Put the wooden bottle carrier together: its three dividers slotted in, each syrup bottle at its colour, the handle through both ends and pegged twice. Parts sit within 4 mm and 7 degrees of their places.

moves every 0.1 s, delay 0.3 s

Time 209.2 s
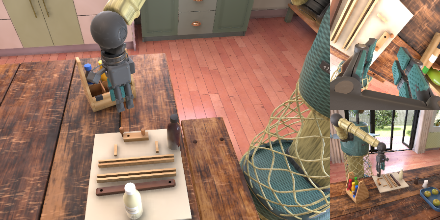C545 R464633390501600501454499589043e523528479

R510502446499500501500e502509457
R510502447e502512458
R509502448e504513457
R509503447e506515456
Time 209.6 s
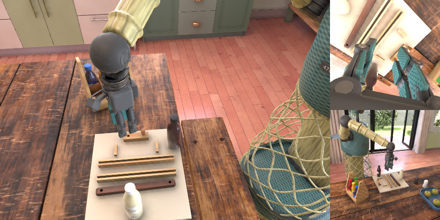C545 R467634367501600501454499589043e523532459

R509502449e507515458
R509502454e507516462
R507501465e507512471
R505501477
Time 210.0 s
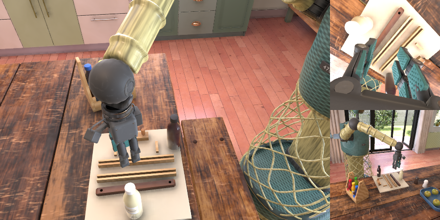C545 R471635344500600501454499589043e526538440

R501500488
hold
R500500500
hold
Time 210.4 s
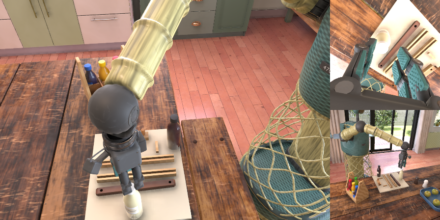C545 R474636330500600501454499589043e528543430

hold
R500504500
R500510500
R500518500
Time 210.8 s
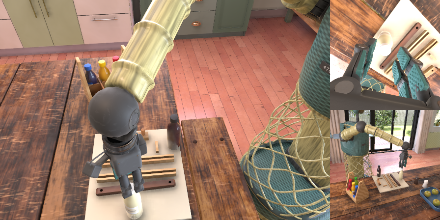C545 R474636330500600500454499589043e528542430

R500522500
R501520500
R501513500
R501506500
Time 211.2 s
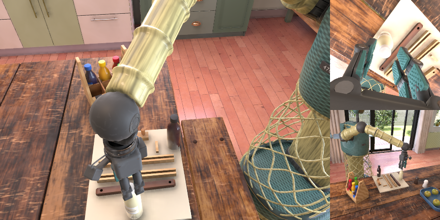C545 R473642330500600501454499589043e527545429

hold
R500500500
R500500500500500500478
hold
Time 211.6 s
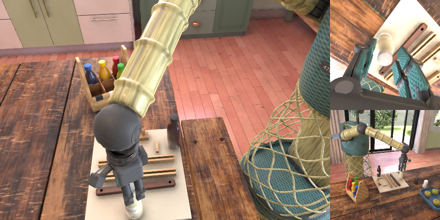C545 R474647330500600500454499589043e527547429

hold
hold
hold
hold
R500497500500500500496
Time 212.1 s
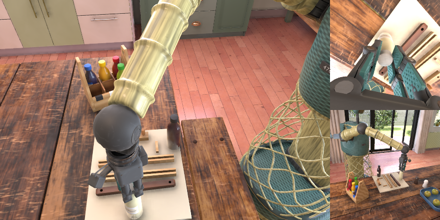C545 R474647330500600500454499589024e527547429

R500491500
R500482502e500493507
R499474507
R495472519
R490477533
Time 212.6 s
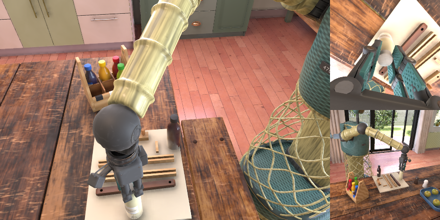C545 R473645330500600501454499589024e527546430

R487484545
R486488550e492484544
R486490551e492487545
R486491551e494488544
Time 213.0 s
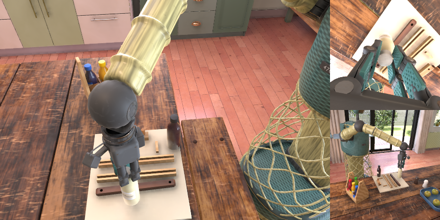C545 R471635340500600500454500589024e526537442

R486490551e496489543
R486489551
R486490551
R485490551e500492542
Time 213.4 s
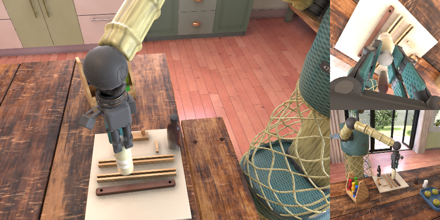C545 R465632359500600500454500589024e523533456

R486491550e500495542
R486490551e501496541
R486491551
R486490551
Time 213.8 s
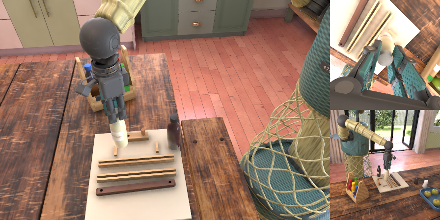C545 R459628384500600500454500589024e523529479

R486490551e505498539
R486490551e504501539
R486490550e505501537
R486490550e507500536
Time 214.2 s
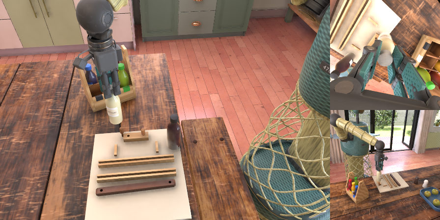C545 R453625407500600500454500589024e525527496

R487490551e507502535
R487490551e508503534
R487495547e507504530
R488502541e504507525
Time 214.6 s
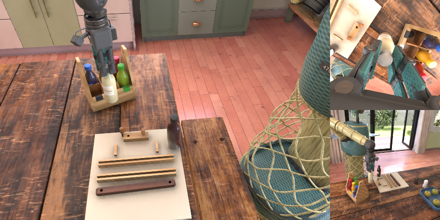C545 R446622429500600500454500589024e527528512

R492507529
R497510514
R500507504
hold
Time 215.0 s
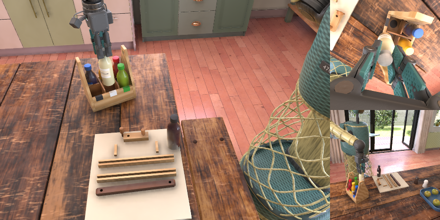C545 R441622448500600500454500589024e529531523

R501498499
hold
hold
hold
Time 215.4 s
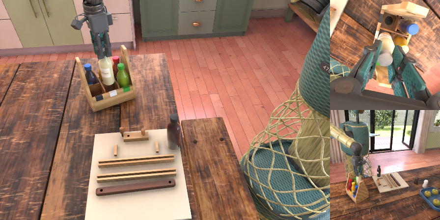C545 R441625451500600500454500589024e529532524

hold
R501497499
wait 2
R501498499
hold
R501499499
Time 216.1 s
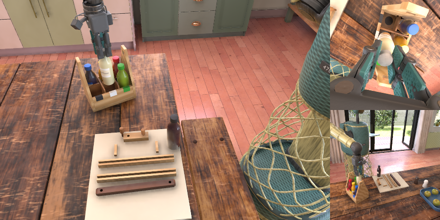C545 R441625450500600500454500589024e529532524

R501502499
R501507500
R501514500
R501520500
R501526499
R501530499e492515500
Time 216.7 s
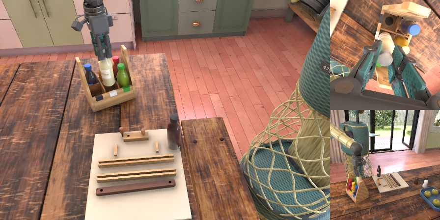C545 R441628450500600500454500589024e528533523

R501528500e493514500
R500522500
R500513500
R501508499
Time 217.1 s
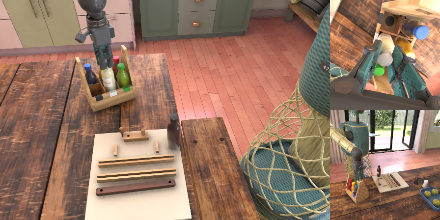C545 R441638450500600501454500589024e526536522

hold
R501500500
hold
hold
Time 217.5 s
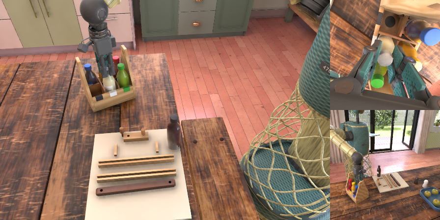C545 R441646450500600500454500589024e524539521

R501501500500500500523
hold
hold
hold
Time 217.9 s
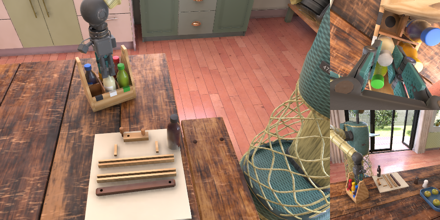C545 R441646450500600500454500589030e524540522

R501496499
R501491499
R501483499
R503473498e506490504
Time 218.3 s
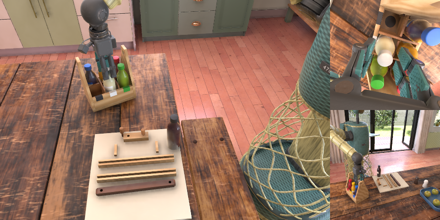C545 R441646450500600500454500589047e524540522

R510470491500500500496e508487503
R520473480e508483498
R529482471e507482493
R534491465e506483489
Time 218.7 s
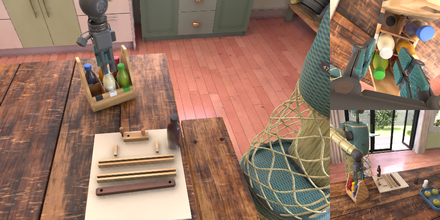C545 R442636449500600500454500589043e527535523

R537499464e504486486
R537502464e503488485
R538503464e502488483
R539503463e502488481
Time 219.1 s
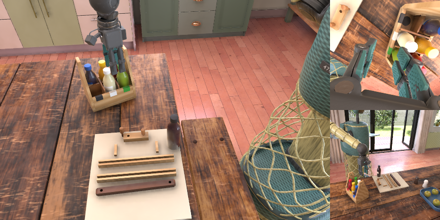C545 R456632435500600500454500589043e529528518

R538502463e502489480
R538503464e501490478
R537504464e501489476
R537503464e502490474
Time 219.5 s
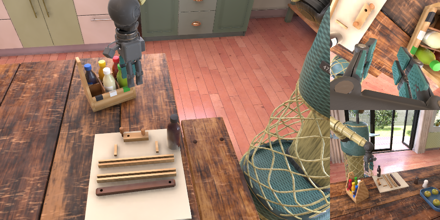C545 R472633419500600500454499589043e530523510

R537503464e502491473
R538503464e502491472
R535503466e502492472
R531503470e503494474
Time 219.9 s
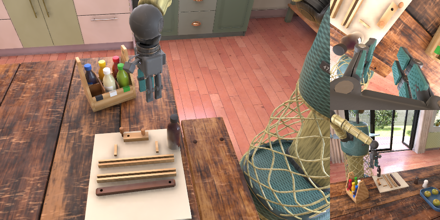C545 R488635404500600500454499589043e531518499

R524502477e502496480
R516501485e501497488
R509501492e500499494
hold
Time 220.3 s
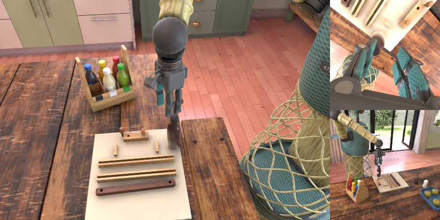C545 R501636391500600501454499589043e532514487

hold
hold
hold
hold
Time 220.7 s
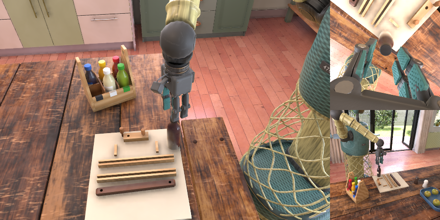C545 R503636389500600500454500589043e532514486

R499500501
hold
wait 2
R500504500
R500510500
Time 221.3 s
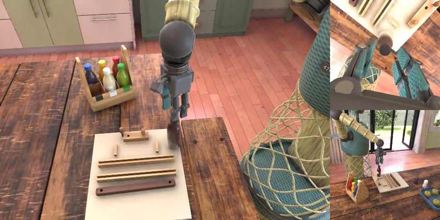C545 R503636389500600500454500589043e532514486

R500518500
R500522499
R501520499e494509493
R501514499e495507497
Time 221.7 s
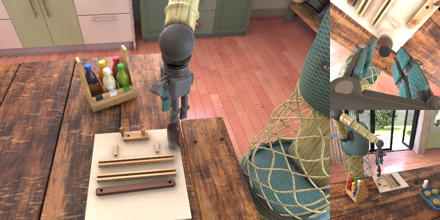C545 R503640389500600500454500589043e531516484

hold
R500501500
hold
R500500500500500500478
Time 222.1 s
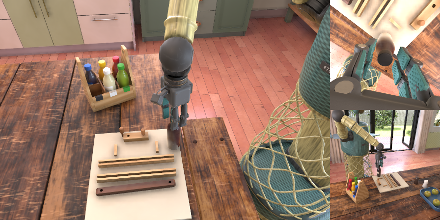C545 R503647389500600500454500589043e529519482

hold
hold
hold
R501496500
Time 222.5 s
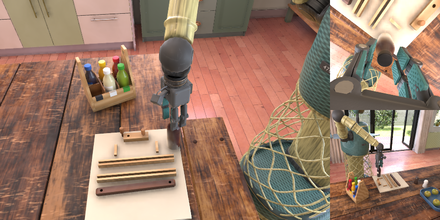C545 R503647389500600500454500589025e529519482

R501490500500500500496
R498478501
R495464503e509488515
R487457510e509489523
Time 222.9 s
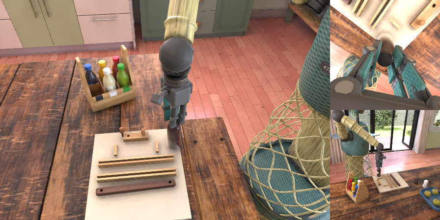C545 R503646389500600500454500589024e530518483

R475459519e507494529
R465467527e503500531
R459475531500500501500e500504530
R457482532e498507527
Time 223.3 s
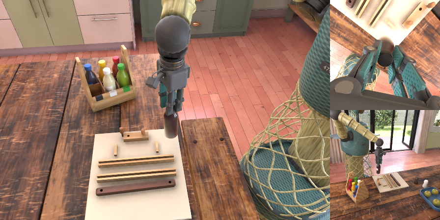C545 R497630393500600500454500589024e533514492

R456487532e497510524
R455489533e497511522
R456490534e497511520
R456489533e496511518
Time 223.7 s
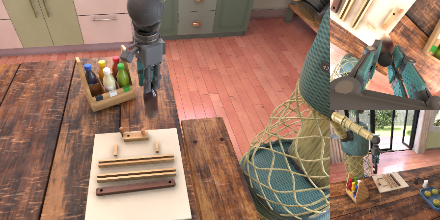C545 R479622407500600500454500589024e533517504

R455489533500500501500
R455490533
R456491533e495513511
R456492533500500501500e494515509
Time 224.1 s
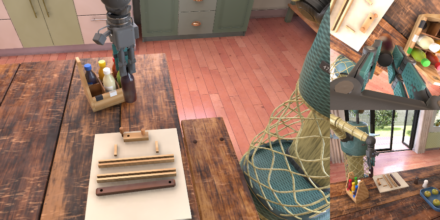C545 R460618422500600500454500589024e531522511

R455495533e493516507
R459504531
R467515524500500501500
R478521516
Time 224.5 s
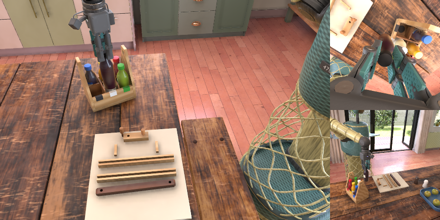C545 R443616435499600500454500589024e529526514

R490518507500500501500
R498510501
R501502499
hold
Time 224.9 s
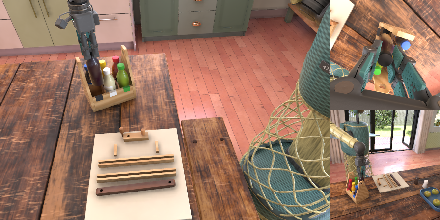C545 R430624445499600499454500589024e524535515

R501498499
hold
hold
hold
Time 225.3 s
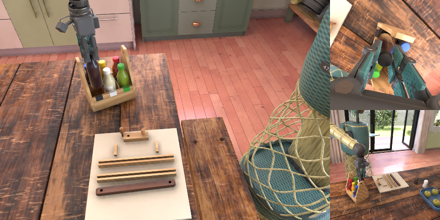C545 R430625445498600499454500589024e524535515

R502497499
R502497499
hold
R501497499
hold
R501498499
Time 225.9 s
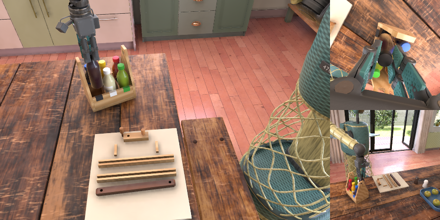C545 R430625445498600499454500589024e524535515

R499501498499500501500
R497506497499500502500
R497513498499500502500e496508501
R498519499e495511501
R500526499e494513500
R501530499
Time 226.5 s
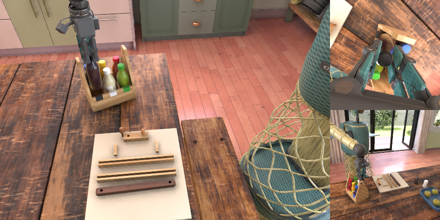C545 R429627444497600498454500589024e523537515

R501528499
R501522499
R501514500
R501508500
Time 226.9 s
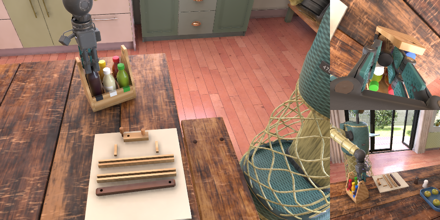C545 R429640444496600498454500589024e520542514

R501502500
hold
hold
hold
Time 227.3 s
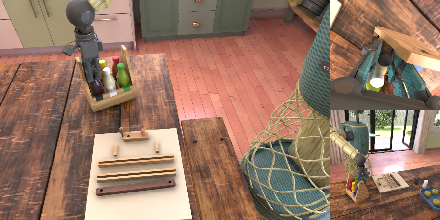C545 R429646444496600498454500589024e519544513

R501500499500500500523
hold
hold
hold
R500496500
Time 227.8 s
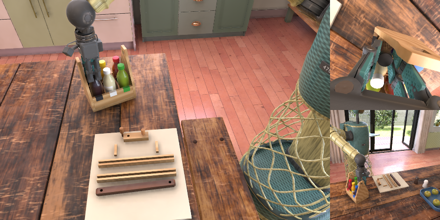C545 R429646444496600498454500589034e519544513

R500490500
R501479500e504493504
R501465499e506488504
R501454499e509483503
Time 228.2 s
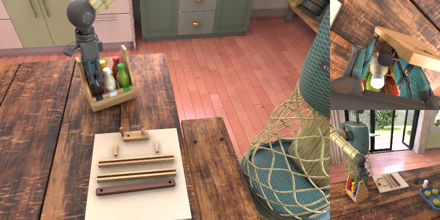C545 R429645444496600498454500589047e520543513

R501447499e510480502
R501447494500496500480e508482498
R502453486500491500500e505486493
R504470478501487499500
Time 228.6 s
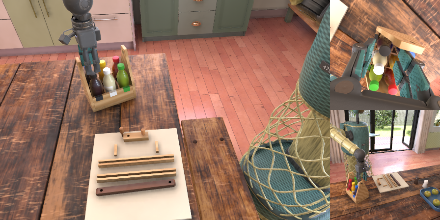C545 R429630444496600498454500589047e523536515

R505487471501483499500
R505502469500481500500
R504509473500481500500
R504512476500481500500
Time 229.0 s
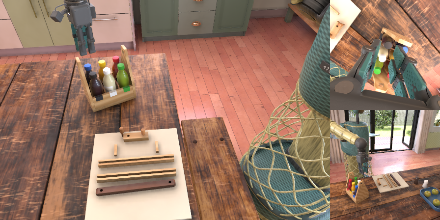C545 R430613437497600498441500581027e524532510

R504513478500481500500e492512490
R504513479500481500500
R504513480500481500500
R503512479500481500500
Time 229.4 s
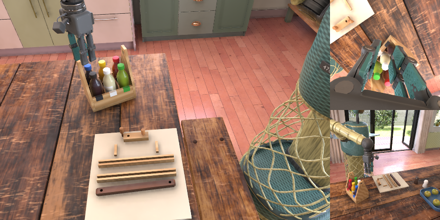C545 R432617426498600497421500561027e521536505

R504513479500481500500
R504513479500480500500
R503512480500481500500e493512489
R503512480500481500500e493513488
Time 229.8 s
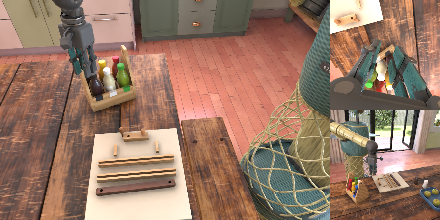C545 R433622417499600497407500536027e518540499

R504513479500481500500e494512487
R504513479500481501500e494511486
R504512479500481501500
R504512480500481500500
